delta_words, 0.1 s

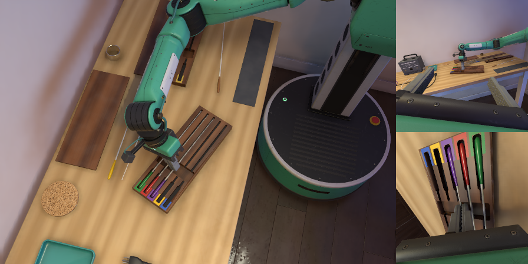R -35 1110 447, 34 91 -24, -74 42 52, 2. L 509 825 232, -91 7 41, 41 33 85, 110. Camera 1132, 3 90 44, 100 -3 0

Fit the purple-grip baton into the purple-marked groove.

R down 1 tipaway 0 close 2 L right 0 tipaway 0
